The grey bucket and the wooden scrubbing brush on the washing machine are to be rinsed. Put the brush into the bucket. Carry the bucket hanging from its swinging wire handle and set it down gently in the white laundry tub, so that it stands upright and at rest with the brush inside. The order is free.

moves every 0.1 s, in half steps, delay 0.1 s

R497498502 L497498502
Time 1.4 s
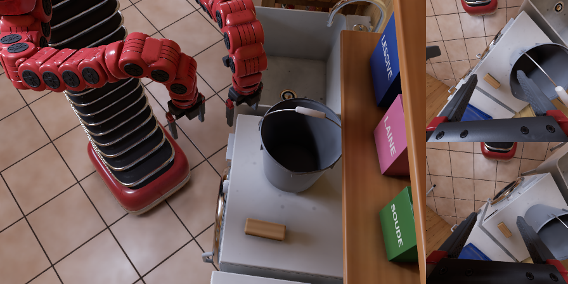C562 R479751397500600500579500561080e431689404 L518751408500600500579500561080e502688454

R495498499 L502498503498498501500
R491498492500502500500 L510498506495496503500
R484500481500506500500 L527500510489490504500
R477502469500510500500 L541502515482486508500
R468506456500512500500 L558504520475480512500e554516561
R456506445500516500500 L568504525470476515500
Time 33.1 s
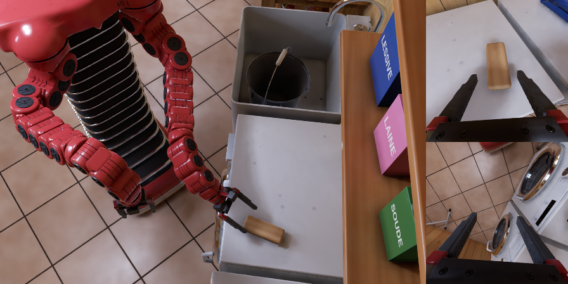C562 R438811355500600500598500520080e398749383 L529844358568565467457499410080e470796428

L544538484
L535530489
L524518493
L511508498
hold
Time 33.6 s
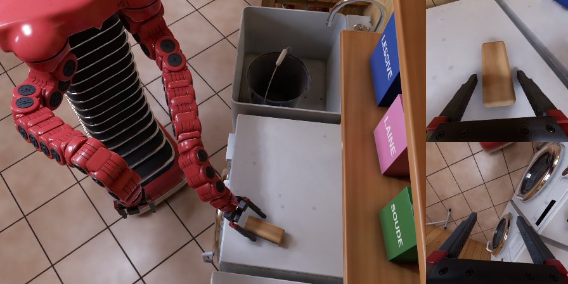C562 R438811355500600501598500520080e398749383 L537852354568565467457499410080e474793422

hold
L501496506501500502460
L501498506501500502460
L500498504500500500460
L498498504500500500460
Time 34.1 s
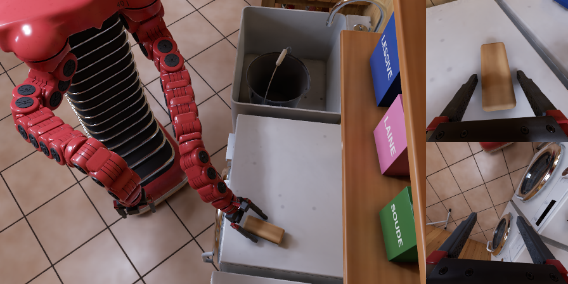C562 R438811355500600501598500520080e398749383 L538852354567566467457499410065e474792422

L498496504500500500460
L500496504500500500490
L500496504500500500490
L501496506500500500490
L499496505
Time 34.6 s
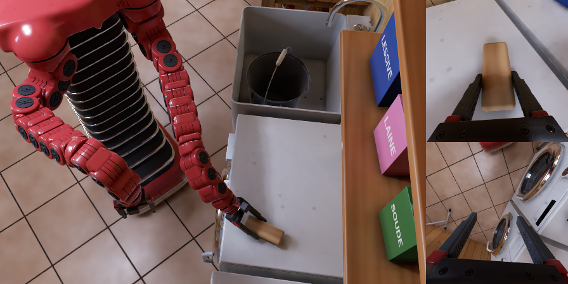C562 R438811355500600501598500520080e398749383 L538853354567566467457499410056e474791421

hold
hold
hold
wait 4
L496496509e502510508
Le502508508
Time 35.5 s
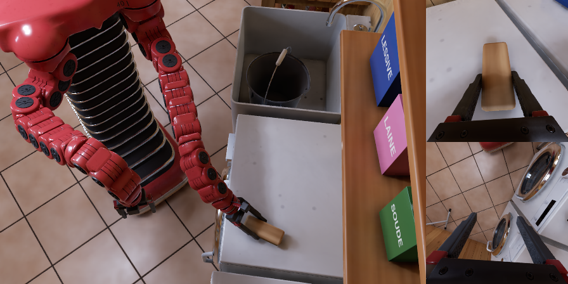C562 R438811355500600501598500520080e398749383 L538853354567566467457499410056e474791421

hold
hold
hold
L499496505
L499494505
L499482503
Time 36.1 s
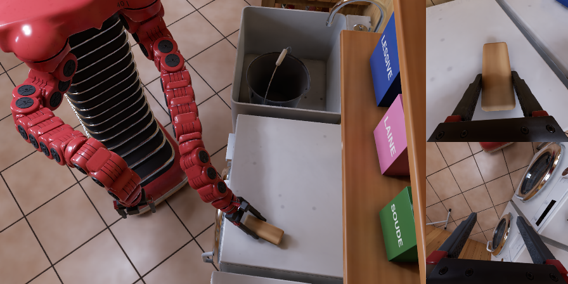C562 R438811355500600501598500520080e398749383 L537852354567566467457499410056e475792422

L499466503497498499500
L500436507497494495500
L499410519497488490500e492480509
L502390538496478486500e478490513
L501384562496466486500e464496509
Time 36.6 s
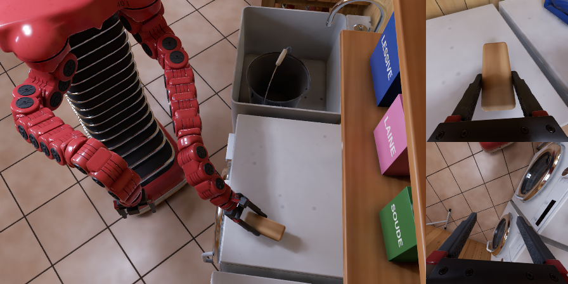C562 R438811355500600501598500520080e398749383 L538839356572562470462499407056e473788425

L501394585493458488500
L501410601492454493500
L504434614490452499500
L510448621490452503500
L515468630491452508500
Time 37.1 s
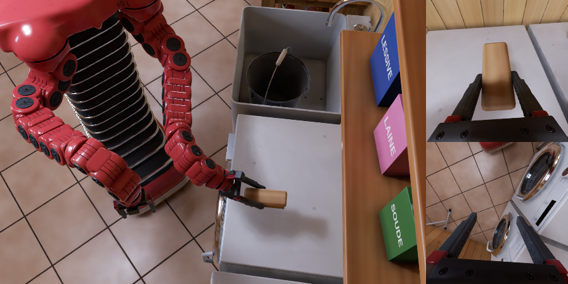C562 R438811355500600501598500520080e398749382 L538821377580559491493493400056e465790429

L522484638490454510500
L525502643491456512500
L531512644494458513500
L531522641497462511500
L533526640500466507500
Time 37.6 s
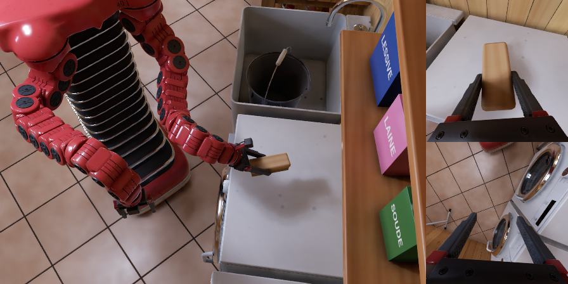C562 R438811355500600501598500520080e398749382 L544821407574566511525488404056e464794435

L531528641500468504500
L527526642502470503500
L519520644503472505500
L511518646503472505500
L499512646503472505500
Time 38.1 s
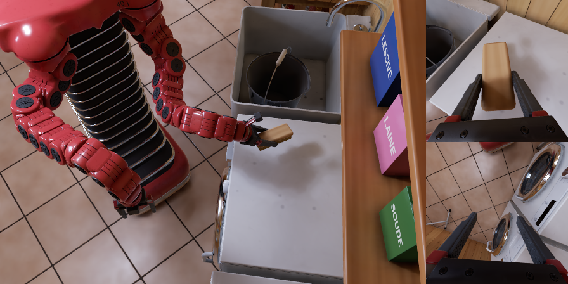C562 R438811355500600501598500520080e398749382 L549827437567569526546489412056e464801441

L491512648504472502500
L482508647502472503500
L472506643503472505500
L463506639500472507500e492506523
L455508637500472507500e488498523
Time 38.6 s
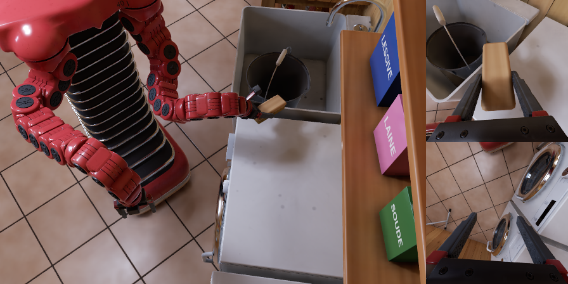C562 R438811355500600501598500520080e398749382 L545830468558572539563491423056e462805447

L447508632498472508500e487496521
L441510625498474508500e489500520
L444510607497478506500e493500520
L450508585497482506500e486492515
L460506563496486505500
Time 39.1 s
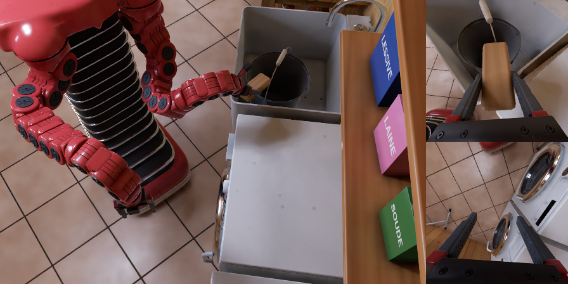C562 R438811355500600501598500520080e398749382 L533833493547576545575492435056e459804452

L470502540498490504500
L484500523
hold
hold
hold
hold
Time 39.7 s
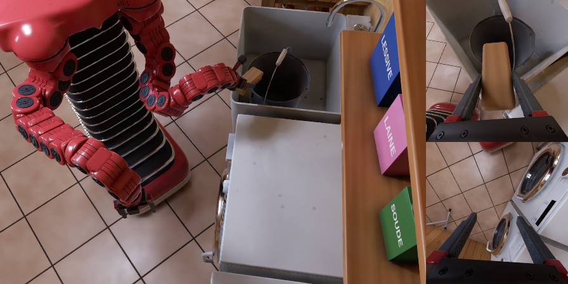C562 R438811355500600501598500520080e398749382 L529834498543577546578493438056e458803452

hold
L500498500
L502498499
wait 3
L501502509497496499500
L506506518496492500500
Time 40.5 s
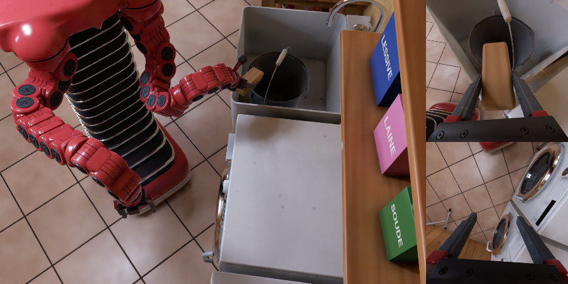C562 R438811355500600501598500520080e398749382 L530834498543578546579493439056e459803452

L515516538492482502500
L525524555488476503500
L533536573486472504500
L538544585486472504500
L542550591489476502500
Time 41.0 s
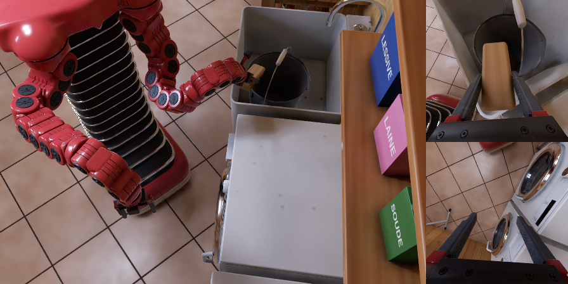C562 R438811355500600501598500520080e398749382 L535840510533582547588491454056e472805459

L543554590493482500500
L543560586495492499500
L543568582496500498500
L545574573497510495500e522552566
L549580564499516491500e513556562
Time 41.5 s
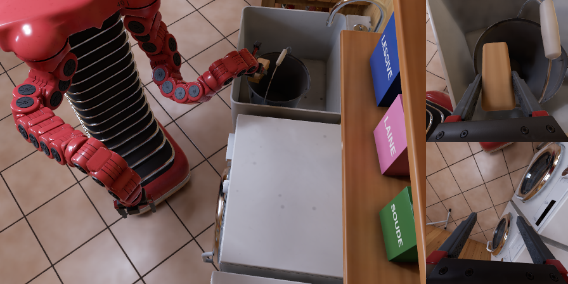C562 R438811355500600501598500520080e398749382 L545854528530584545591489460056e484813474

L551586549498520489500e503564561
L557590534495522487500e500564560
L560592520487522486500e505556560
L564594507482522489500e515544558
L562594492476522495500e531530561
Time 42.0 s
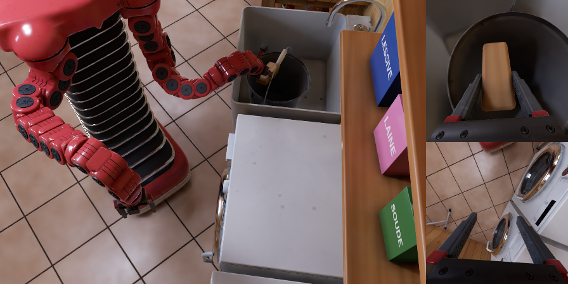C562 R438811355500600500598500520080e398749382 L558875536542583535583480448056e486826488

L557596483474520503500
L539600480472520512500
L519604482474518520500
L500604484477516525500
L488602488485514525500
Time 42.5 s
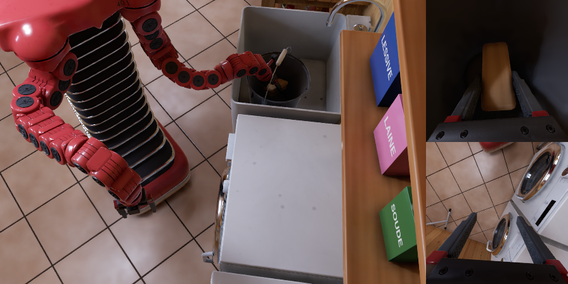C562 R438811355500600500598500520080e398749382 L566897532537592514578478442056e495831504

L483590494491510521500
L485574495497508515500
L491556496505508509500
L497546495507508505500
L502532496510506501500
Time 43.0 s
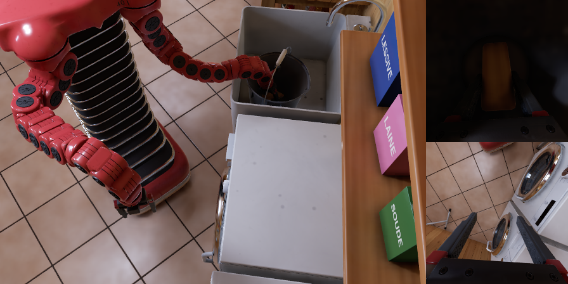C562 R439811355500600500598500520080e398749382 L564914531526596511576486437056e499836512

L507520496509504499500
L507506496
hold
hold
L498498501
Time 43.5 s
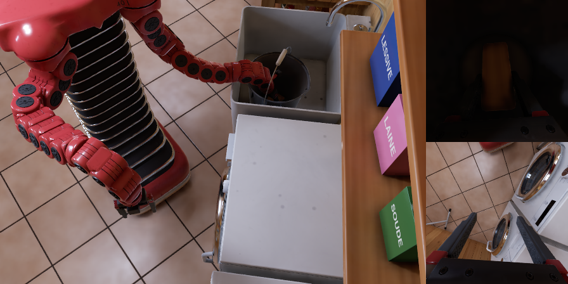C562 R439811355500600501598500520080e398749382 L565917531527595514575489435056e500837513

hold
L498498501500500500524
hold
hold
hold
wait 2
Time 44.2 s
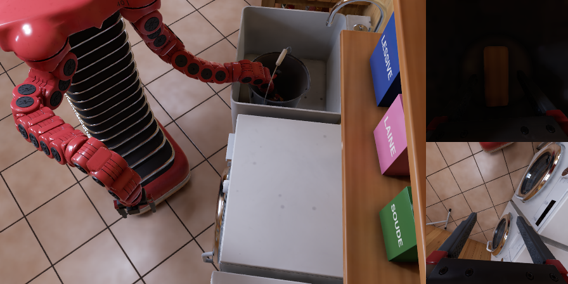C562 R438811355500600501598500520080e398749382 L565917531526595514575489435080e500837513

L498496501
L499486503501500497500
L499474505
L501454509500500493500
L506436515502498487500e482482469
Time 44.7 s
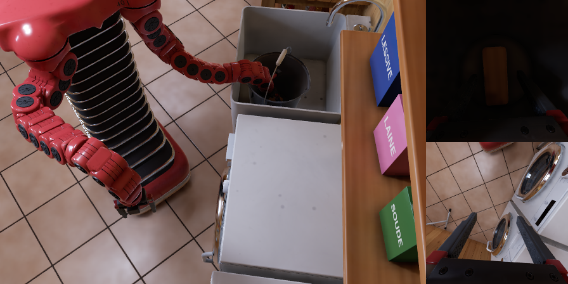C562 R439811355500600500598500520080e398749382 L565915531527595514575488435080e499837511

L513418522506498478500e471484459
L521406532511496468500e468482454
R498498501 L525396539517496462500e465486451
L520396542522496462500
L510388541526494464500
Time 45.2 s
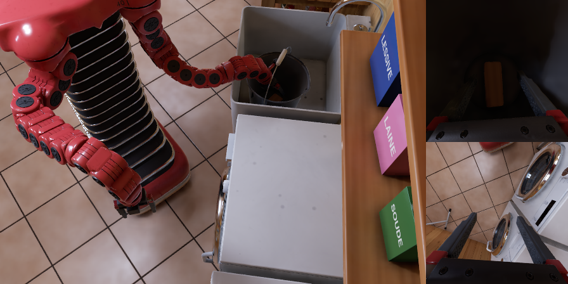C562 R439811355500600501598500520080e398749382 L569896537545587521573478435080e492833501

L495384535530494469500
L478382522534496471500e446486434
L464380514536496474500
L449382516538494482500
L438388525538490490500
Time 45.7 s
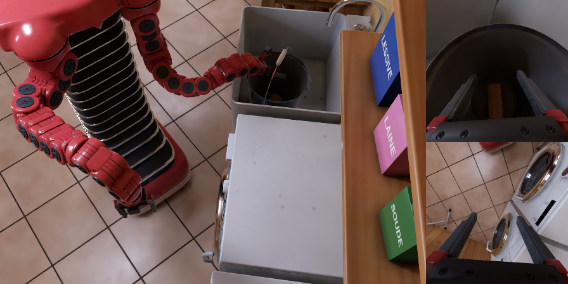C562 R439811355500600501598500520080e398749382 L566871542562568540569477432080e480830488

L430392539536486498500e455488462
L426398548533482504500e471488473
L426404552527476507500e485490483
L429412553523474508500e498494492
L436426544516474507500e505496497
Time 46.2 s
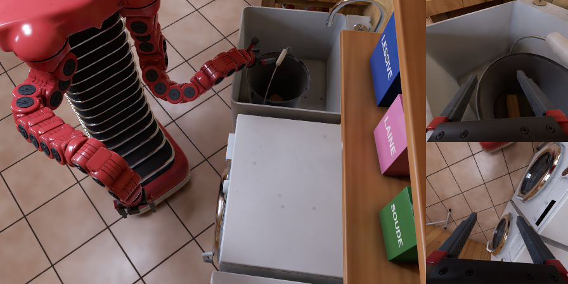C562 R438811355500600501598500520080e398749382 L550850551556556561577493436080e473827483

L445440537512476505500e509496499
L461454525506480503500
L472468516503486501500
L484480509502492499500
hold
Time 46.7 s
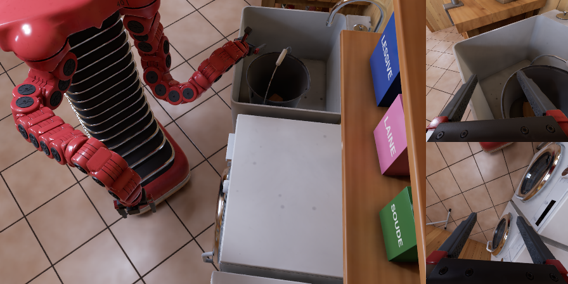C562 R439811355500600501598500520080e398749382 L540839557545553572585499448080e475826482

L498498504
hold
hold
hold
hold
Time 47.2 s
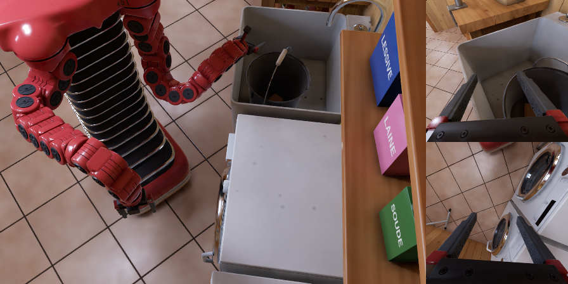C562 R439811355500600501598500520080e398749382 L540839557544553573586499449080e475826483

hold
hold
L498498501
hold
hold
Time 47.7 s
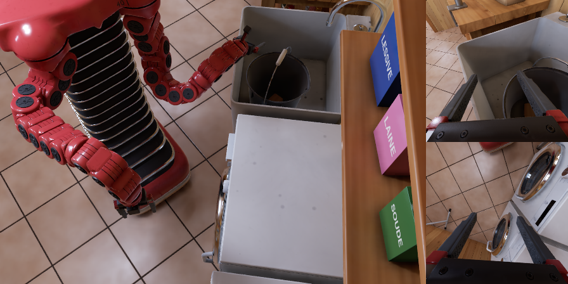C562 R439811355500600501598500520080e398749382 L540838557544553573586499449080e475826483

done
